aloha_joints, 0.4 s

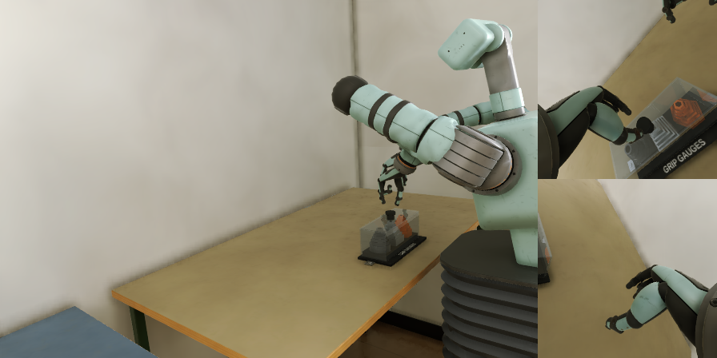R joints 71 96 -64 121 93 -50 38, 499 -291 147, 0 0 -100, 89 46 0, 41, tips 13 3 104, 13 75 105, 5 37 62. L joints 129 26 -100 121 96 -90 154, 398 -58 152, 0 -1 -100, -100 1 0, 18, tips 13 -19 104, 13 -61 105, 5 -37 53. Torso joints 176. Base. Camera -160 1089 507, 66 -73 -20, -75 -66 -8
[2.256, 0.457, -1.743, 2.113, 1.669, -1.569, 2.691, 0.22, 0.013, -0.019, 0.104, 0.013, -0.061, 0.105, 0.005, -0.037, 0.053, 1.248, 1.667, -1.119, 2.117, 1.630, -0.876, 0.655, 0.50, 0.013, 0.003, 0.104, 0.013, 0.075, 0.105, 0.005, 0.037, 0.062, 0.176, 0.000, 0.000, 0.000]

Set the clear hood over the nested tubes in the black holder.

[2.351, 0.684, -1.686, 2.265, 1.795, -1.576, 2.597, 0.50, 0.013, -0.002, 0.105, 0.013, -0.076, 0.106, 0.005, -0.036, 0.062, 1.245, 1.663, -1.121, 2.112, 1.626, -0.874, 0.654, 0.50, 0.012, 0.003, 0.104, 0.013, 0.075, 0.105, 0.005, 0.037, 0.062, 0.177, 0.000, 0.000, 0.000]
